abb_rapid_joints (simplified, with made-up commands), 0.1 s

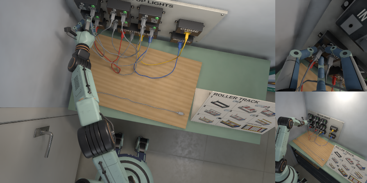R joints -30 36 86 52 -27 39, 709 314 1082, 92 13 -36, 19 -98 11, 27, tips 0 -21 147, 18 11 147, -19 11 147. Torso joints 270. Base. Camera 347 27 2015, 8 -1 -100, 17 -98 2
MoveAbsJ [-29.7,36.2,85.6,51.6,-27.5,38.7], v10, fine, tool0;
g_MoveTo 26.8;
Set_thumb [0.0,-21.5,146.8];
Set_index [18.0,10.9,146.6];
Set_middle [-18.8,10.7,146.6];
Set_torso [269.7];
Set_base [0.0,0.0,0.0];

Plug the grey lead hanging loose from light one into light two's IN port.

MoveAbsJ [-29.7,35.9,86.0,51.5,-27.2,38.6], v20, fine, tool0;
g_MoveTo 25.9;
Set_thumb [0.0,-20.9,146.9];
Set_index [17.7,11.0,146.6];
Set_middle [-18.0,10.7,146.6];
Set_base [0.1,0.0,0.0];
